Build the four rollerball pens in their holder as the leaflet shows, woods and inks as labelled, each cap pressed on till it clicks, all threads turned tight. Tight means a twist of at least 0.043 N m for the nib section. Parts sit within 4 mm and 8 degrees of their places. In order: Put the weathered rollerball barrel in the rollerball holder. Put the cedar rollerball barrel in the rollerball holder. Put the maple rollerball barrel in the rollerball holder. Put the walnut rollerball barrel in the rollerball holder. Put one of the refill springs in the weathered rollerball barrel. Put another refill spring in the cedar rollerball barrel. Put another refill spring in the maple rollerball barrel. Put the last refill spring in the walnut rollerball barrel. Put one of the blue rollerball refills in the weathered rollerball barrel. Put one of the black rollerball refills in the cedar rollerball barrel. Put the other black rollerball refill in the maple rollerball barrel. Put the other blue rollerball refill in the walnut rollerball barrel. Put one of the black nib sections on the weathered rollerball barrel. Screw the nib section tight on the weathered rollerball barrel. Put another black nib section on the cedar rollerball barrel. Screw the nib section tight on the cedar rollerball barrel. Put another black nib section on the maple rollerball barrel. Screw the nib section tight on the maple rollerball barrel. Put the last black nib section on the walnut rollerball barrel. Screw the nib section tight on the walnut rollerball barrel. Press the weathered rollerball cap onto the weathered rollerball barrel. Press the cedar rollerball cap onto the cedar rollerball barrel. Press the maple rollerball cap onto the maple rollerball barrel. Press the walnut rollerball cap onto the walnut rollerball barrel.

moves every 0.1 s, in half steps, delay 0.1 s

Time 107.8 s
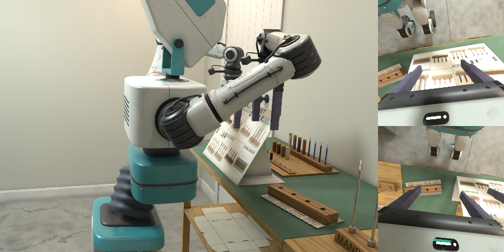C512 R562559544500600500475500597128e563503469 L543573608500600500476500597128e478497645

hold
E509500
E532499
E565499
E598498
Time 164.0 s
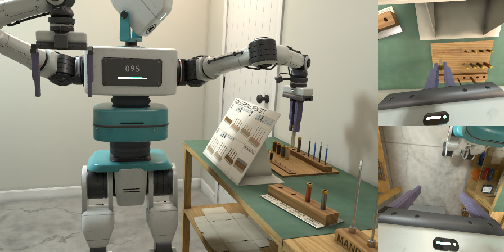C512 R413536511500600500598500520128e343491528 L606578608501600500464500593016e559502553

L473490393499496503500
L473490393498496501500
L473490395498496501500
L473490393498496501500
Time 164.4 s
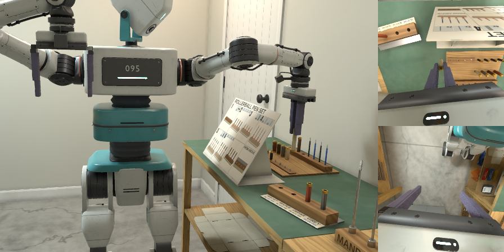C512 R413536511500600500598500520128e343491528 L600576584500600500461500592016e542502540

L475490392498496501500
L475490392500496500500e434504478
L475490394500496500500e437502483
L475490394498494501500e445504487
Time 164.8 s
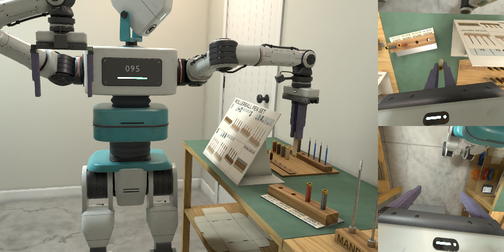C512 R413537511500600500598500520128e343491528 L594573561500600501458499591016e526504534

L473494393498494501500
L473502393498496501500
L475512401498496501500
L482528428
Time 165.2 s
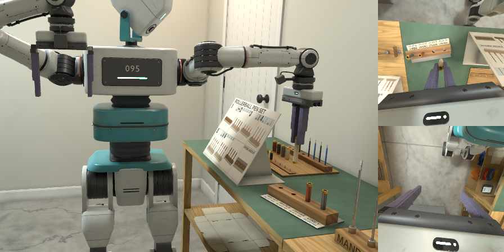C512 R413536511500600500598500520128e343491528 L588573537500600501454499589016e514507531

L490538459
L497532480
L500520494
L500510500
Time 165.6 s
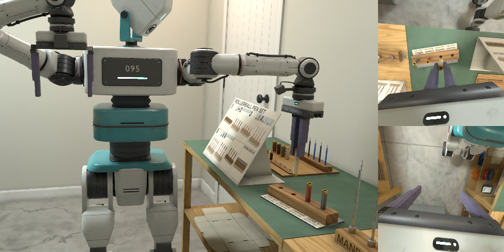C512 R413536511500600500598500520128e343491528 L587580529500600500454500589016e512511530

L501506502
hold
hold
hold
L500508500
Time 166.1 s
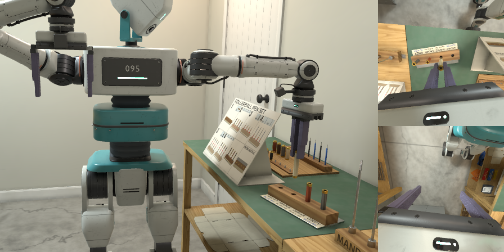C512 R413536511500600500598500520128e343491528 L587581529500600500454500589016e512512530

L501518502e500502500
L501524502
L503526501
L500536500
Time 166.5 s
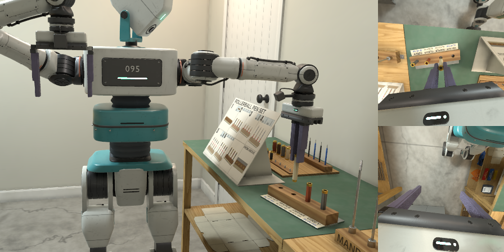C512 R413536511500600500598500520128e343491528 L587585529500600500454500589016e512513530

L500544500
L500540500
L500534500
L500532500
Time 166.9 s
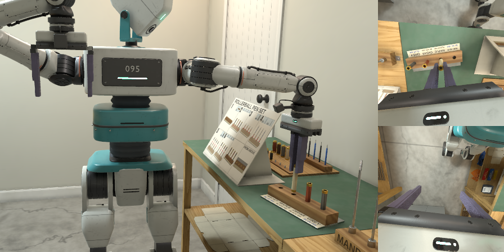C512 R413536511500600500598500520128e343491528 L587594529500600500454500589016e512518529

L500534500
L500536500
L500532500502500499514
L500518500
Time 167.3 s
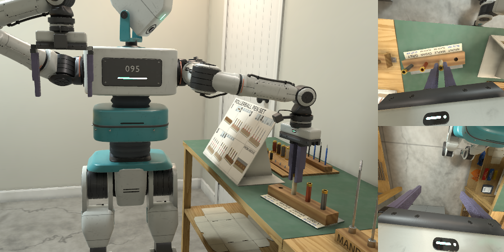C512 R413536511500600500598500520128e343491528 L587601529500600500454500589016e513522529

L500506500500500500500
hold
hold
hold
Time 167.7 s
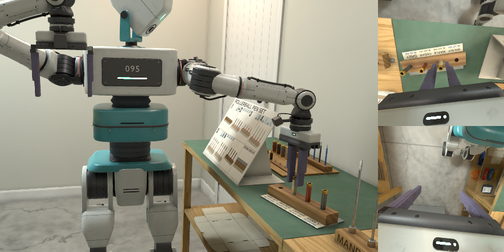C512 R413536511500600500598500520128e343491528 L587603529500600500454500589030e513524529

L500488500e498484501
L500476500e500482500
L500464500e498478501
L501454504
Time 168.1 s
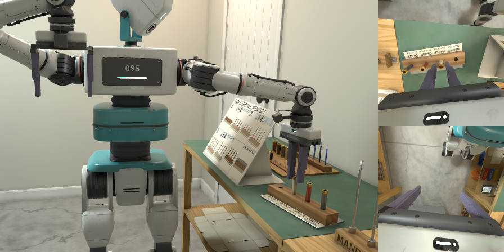C512 R413536511500600500598500520128e343491528 L587599529500600500454500589030e513521529

L506436525
L515428552
L526442578500502500500
L532464595501506502500
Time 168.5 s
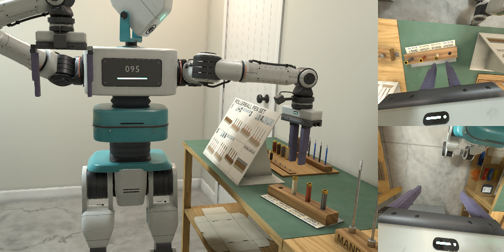C512 R413536511500600500598500520128e343491528 L589585537501600500454501589030e514514530

L532482601501506502500
L532490603500506500500e558482515
L535494604502506499500e563482519
L535494604502504499500
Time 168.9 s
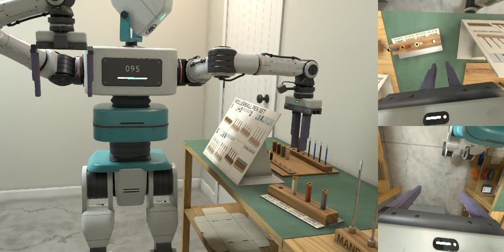C512 R413536511500600500598500520128e343491528 L596582556500600499458501591030e525510532

L533494605502504499500
L533494605502504499500
L533494605502504499500
L534494602500506500500
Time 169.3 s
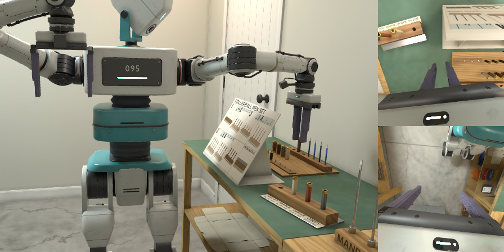C512 R413537511500600500598500520128e343491528 L604580583500600500461500592030e541508538

L534494602500506500500
L535494604502504499500e570490559
L533494605502504499500
L532494603501504497500
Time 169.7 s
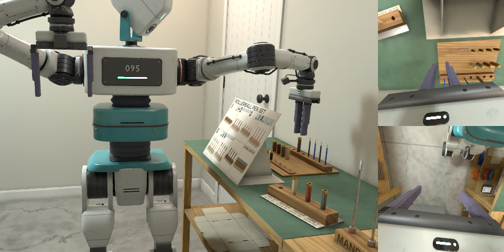C512 R413536511500600500598500520128e343491528 L612579605499600500465500594030e557506550

L534494602501504497500
L535494604500504500500
L533494605500504500500
L535494604501506497500
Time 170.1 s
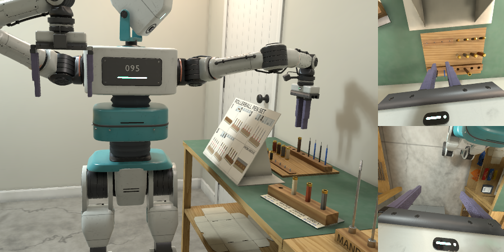C512 R413537511500600500598500520128e343491528 L618578626499600499468500595030e571506568

L534496602501506497500
L534502602501506497500
L534518601501506497500
L530534589
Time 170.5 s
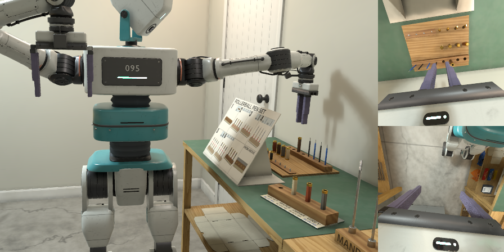C512 R413537511500600500598500520128e343491528 L625577649499600500472500596030e581509589

L522546560
L514550529
L507538508
L503520501
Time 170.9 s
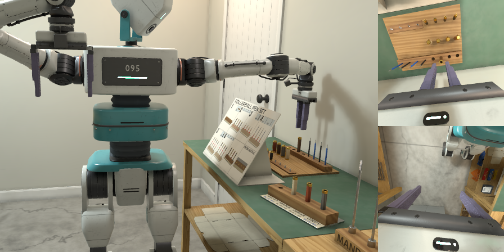C512 R413536511500600500598500520128e343491528 L630588663499600500474500596030e583514604

L500510500
hold
L499502498
hold
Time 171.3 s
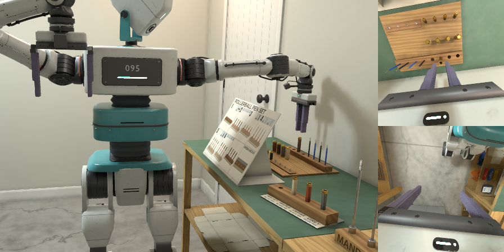C512 R413536511500600500598500520128e343491528 L630590663500600500473500596030e583515604

hold
hold
L502516499
L502534499
L500542500
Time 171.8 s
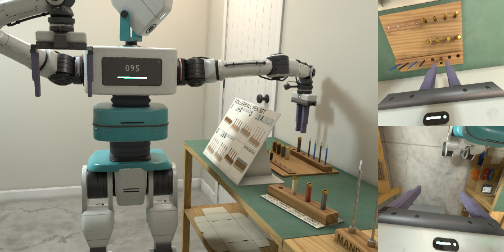C512 R413536511500600500598500520128e343491528 L630591663500600500473500596030e583515604

L500542500
L500536500
L500528500
L500516500
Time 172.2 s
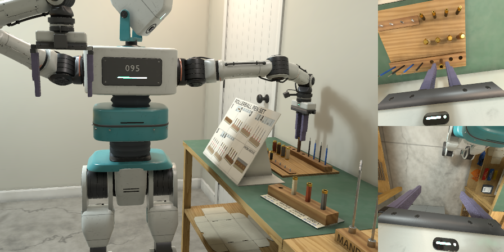C512 R413536511500600500598500520128e343491528 L630600663500600500473500596030e584516606

hold
hold
L499498498500500500471
hold
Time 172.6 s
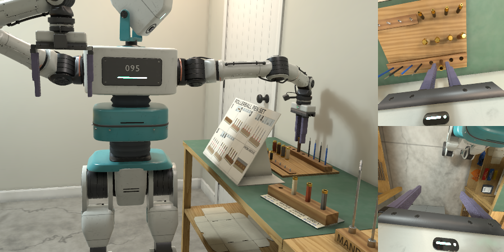C512 R413536511500600500598500520128e343491528 L630602663500600500473500596030e584517606

L500500500
hold
hold
hold
L500486500
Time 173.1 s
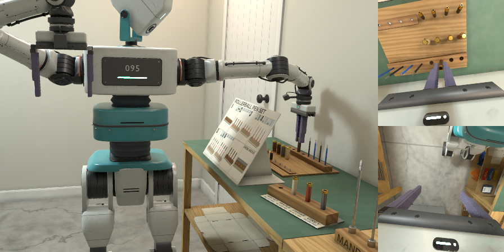C512 R413536511500600500598500520128e343491528 L630602663500600500473500596016e584517606

L500470500
L500458500
L498450494e499484490
L489442468
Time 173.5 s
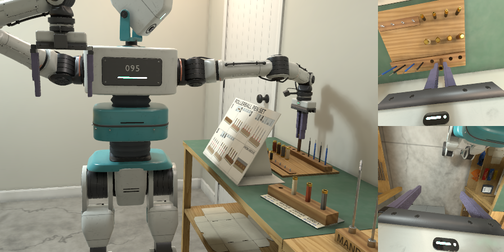C512 R413536511500600500598500520128e343491528 L630596663500600500473500596016e584516605

L481442437
L476456415501496502500
L470474403501494502500
L468486399499494503500
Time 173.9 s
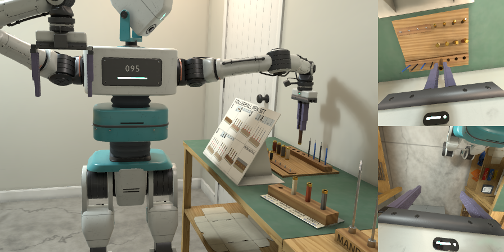C512 R413536511500600500598500520128e343491528 L627584651501600500472500596016e581509591

L468490397499494503500
L468494397499494503500
L470494396499494503500e449484418
L470494396499494503500e445484423
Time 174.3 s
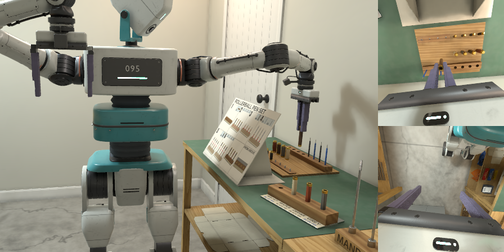C512 R413536511500600500598500520128e343491528 L620582628501600500468500595016e572505570

L468492397
L468492397501496502500
L470492396501494502500
L468492397498494501500
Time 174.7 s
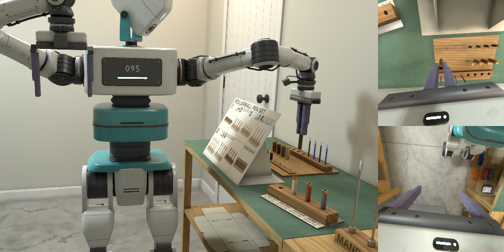C512 R413536511500600500598500520128e343491528 L614580608500600500465500594016e559503553

L465492400498494501500
L461492401498494501500e425496453
L458492400498494501500e423496458
L453492404e420500463
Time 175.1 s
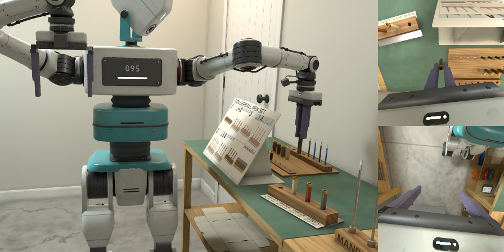C512 R413536511500600500598500520128e343491528 L605578583501600500460500592016e543503541

L450492407501496502500e420504468
L446492408501496502500
L442494410498496501500
L439496413498494501500
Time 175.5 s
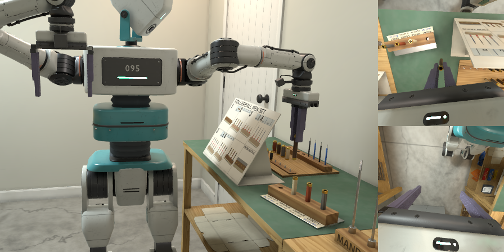C512 R413536511500600500598500520128e343491528 L594577562500600501457499590016e524504533

L439498419499494503500
L454510437
L472520459
L487520481
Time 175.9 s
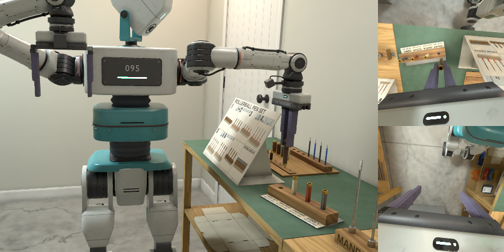C512 R413537511500600500598500520128e343491528 L583576546500600500454500589016e508507530

L496516495500500500500
L500510500
L500506500
hold
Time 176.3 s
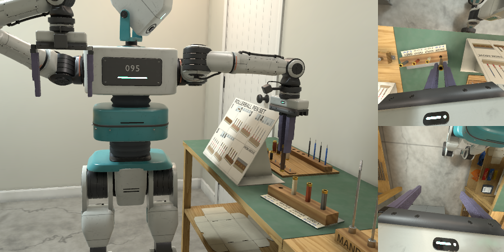C512 R413536511500600500598500520128e343491528 L580581542500600500453500588016e506509530

hold
hold
L500518500e500502500
L500540500
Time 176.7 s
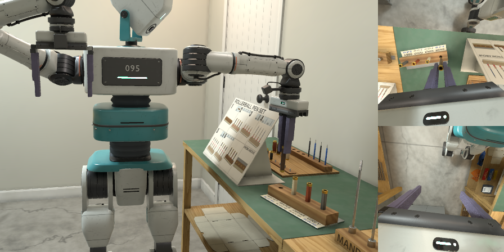C512 R413537511500600500598500520128e343491528 L580581542500600500454500589016e506509530

L500550500
L502550499
L500542500
L500532500
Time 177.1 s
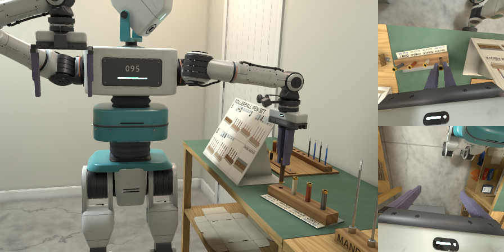C512 R413536511500600500598500520128e343491528 L580592542500600500453499589016e507514529

L500530500
L500534500
L500536500
L500532500500500500514
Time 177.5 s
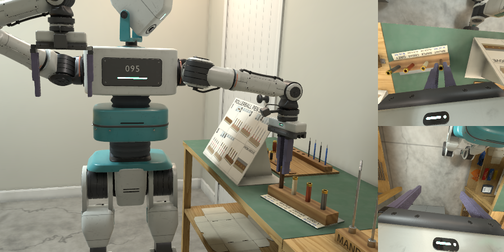C512 R413536511500600500598500520128e343491528 L580599542500600500453500588016e507518529

L500518500
hold
hold
hold
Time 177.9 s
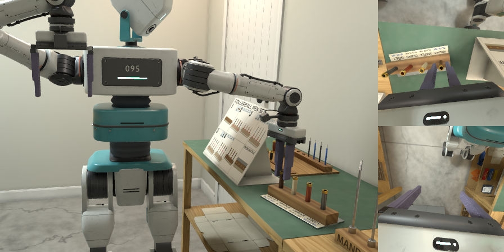C512 R413536511500600500598500520128e343491528 L580603542500600500453500588030e508521529

hold
L500474500500508500500
L503448501500518500500e501468502
L516430511500528500500e514456504
L532428525500534500489e532456506
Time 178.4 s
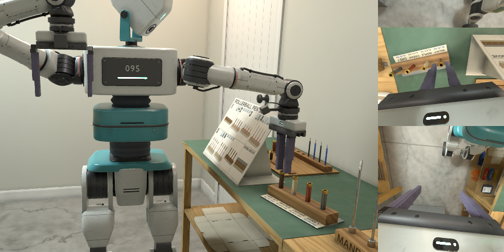C512 R413536511500600500598500520128e343491528 L581595542500600500462500593030e507517529

L542452532500534500500
L548480537500536500500
L558500546500536500500
L566508560500536500500
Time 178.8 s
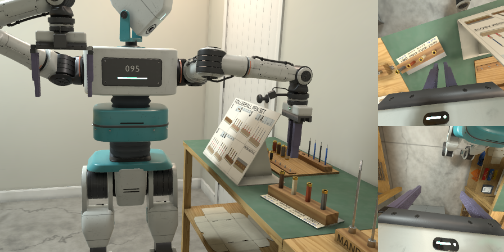C512 R413537511500600500598500520128e343491528 L590586550500600500489500599019e516511530

L565510573502536499500
L553510582502536499500
L536512583499536498500e561494524
L524512585499536498500e553492525
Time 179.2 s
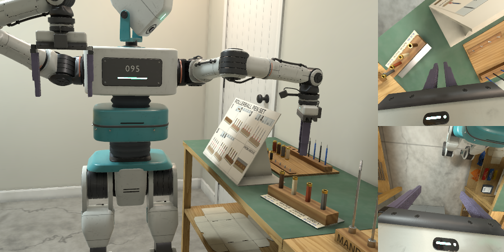C512 R413536511500600500598500520128e343491528 L603589567499600500516500599019e534511535

L513510589499536498500e551494527
L506510593502536499500e547496527
L500512589502536499500
L498514581502534499500
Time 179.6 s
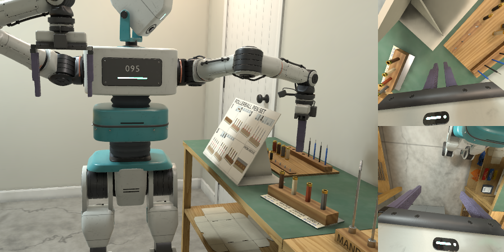C512 R413536511500600500598500520128e343491528 L606591586500600500543500590019e546509541

L497522573500530500500
L497530566500524500500
L499538547502512499500
L498542526502504499500
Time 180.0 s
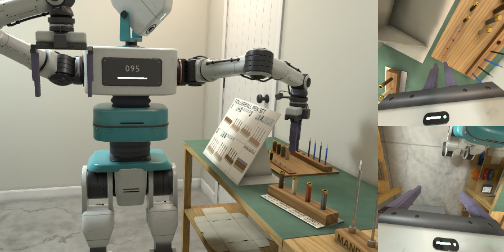C512 R413536511500600500598500520128e343491528 L605596600500600499559501581019e555510547

L499532511
L499520504
L500510500
L501504497
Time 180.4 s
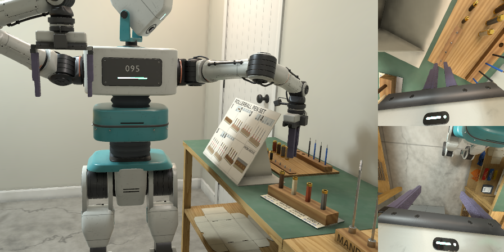C512 R413536511500600500598500520128e343491528 L605603604500600500561500579019e558514549

L501502497
hold
L500500500
hold
L500502500
L498520501
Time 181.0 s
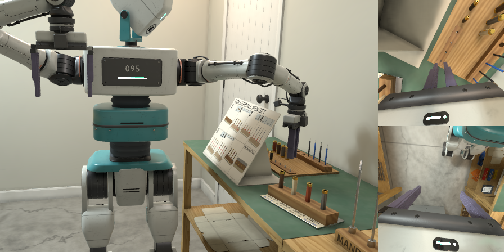C512 R413536511500600500598500520128e343491528 L605603604500600500561500580019e558514549

L498540501
L501550502
L501550502
L499538503
